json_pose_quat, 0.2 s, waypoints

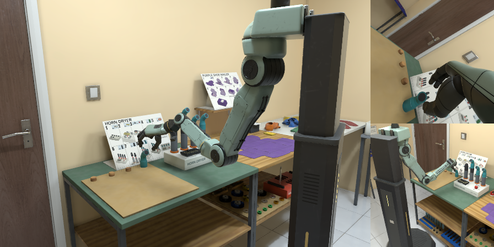R 769 -166 146, 52 -15 -84, 77 50 39, 51, tips 19 21 148, 31 92 150, 8 92 150, -13 48 79. Base. Camera -232 968 584, 54 -82 -21, -84 -55 -2
{"arm": {"position": [0.769, -0.166, 0.146], "rotation": [0.271, 0.495, 0.822, 0.072], "gripper": 0.051, "thumb": [0.019, 0.021, 0.148], "index": [0.031, 0.092, 0.150], "middle": [0.008, 0.092, 0.150], "ring": [-0.013, 0.048, 0.079]}, "base": [0.000, 0.000, 0.000]}

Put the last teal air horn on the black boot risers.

{"arm": {"position": [0.771, -0.167, 0.141], "rotation": [0.272, 0.495, 0.822, 0.072], "gripper": 0.052}}
